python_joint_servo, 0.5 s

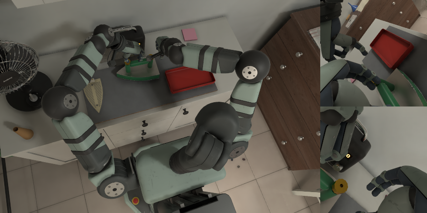R joints 150 11 45 106 50 -12 4, 526 -95 200, 0 -2 -100, 99 -11 0, 36, tips 13 15 104, 20 64 106, 5 64 105, -9 34 55. L joints 135 17 42 83 6 -54 -77, 517 27 204, 0 0 -100, 1 100 0, 36, tips 13 -15 104, 20 -64 106, 5 -64 105, -8 -34 56. Torso joints 630. Base. Camera 42 139 1016, 28 -18 -94, -30 -95 10
right.servo_j([2.614, 0.186, 0.782, 1.843, 0.881, -0.202, 0.071])
right.gripper.move(0.036)
right.move_thumb(0.013, 0.015, 0.104)
right.move_index(0.020, 0.064, 0.106)
right.move_middle(0.005, 0.064, 0.105)
right.move_ring(-0.009, 0.034, 0.055)
left.servo_j([2.363, 0.299, 0.729, 1.441, 0.113, -0.938, -1.349])
left.gripper.move(0.036)
left.move_thumb(0.013, -0.015, 0.104)
left.move_index(0.020, -0.064, 0.106)
left.move_middle(0.005, -0.064, 0.105)
left.move_ring(-0.008, -0.034, 0.056)
torso.move(0.630)
base.move(0.000, 0.000, 0.000)

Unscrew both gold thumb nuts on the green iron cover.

right.servo_j([2.540, 0.066, 0.803, 1.740, 0.893, -0.209, 0.142])
right.gripper.move(0.038)
right.move_thumb(0.013, 0.014, 0.104)
right.move_index(0.020, 0.065, 0.106)
right.move_middle(0.005, 0.065, 0.105)
left.servo_j([2.090, 0.117, 0.655, 0.877, -0.158, -1.579, -1.747])
left.gripper.move(0.038)
left.move_thumb(0.013, -0.014, 0.104)
left.move_index(0.020, -0.065, 0.106)
left.move_middle(0.005, -0.065, 0.105)
